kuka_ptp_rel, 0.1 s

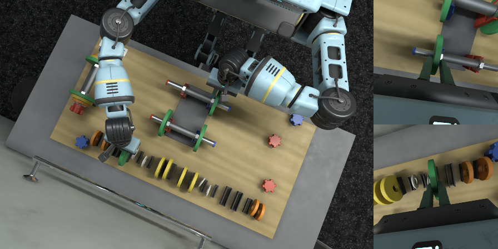R joints 133 17 -110 51 -79 71 33, 728 -191 113, 28 0 -96, 0 -100 0, 13. L joints 138 22 -97 126 84 -85 104, 415 44 128, 34 0 -94, -1 -100 0, 20. Torso joints 361. Base. Camera 664 36 1160, -10 -5 -99, -40 92 -1

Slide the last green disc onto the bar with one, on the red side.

R: PTP_REL {A1 0.18, A2 -0.01, A3 0.06, A4 -0.02, A5 0.06, A6 0.19, A7 -0.03}
R: GRIP(0.0)
L: PTP_REL {A1 0.24, A2 0.06, A3 0.27, A4 0.05, A5 0.38, A6 -0.16, A7 -0.04}
L: GRIP(27.7)
